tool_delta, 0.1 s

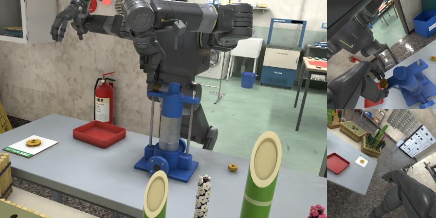R -377 132 1249, 0 100 0, -50 0 -86, 96, tips 15 -12 123, 21 106 124, 4 106 125, -13 107 122, -28 104 102. L -13 201 830, -1 100 1, -34 0 -94, 31, tips 15 -24 125, 23 -70 125, 6 -70 125, -10 -40 66, -22 -40 59. Base. Camera 455, 2 31 95, 100 -7 0

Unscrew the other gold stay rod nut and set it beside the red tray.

R499499501 L501499500500501530500t500500500m500500500r500500500l500500500 B500500500
